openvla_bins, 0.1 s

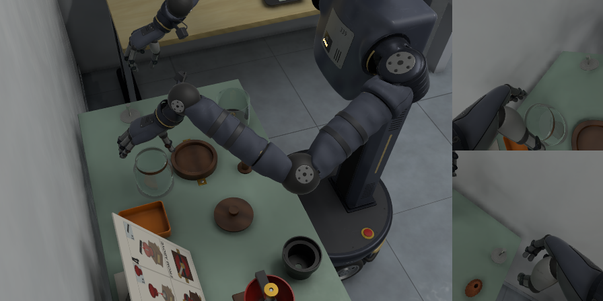R -249 -255 1443, -14 66 74, -94 15 -31, 32, tips 15 23 124, 24 70 125, 6 70 125, -10 40 66, -21 39 60. L -199 -7 1233, -1 63 78, 100 3 -2, 96, tips 15 12 123, 21 -106 124, 4 -106 125, -13 -107 122, -28 -104 102. Camera 1107, 1 -63 -77

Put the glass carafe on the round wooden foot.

128 128 128 128 128 128 85 128 128 128 128 128 128 128 128 128 128 128 128 128 128 128 129 132 133 128 128 128 255 128 128 128 128 128 128 128 128 128 128 128 128 128 128 128
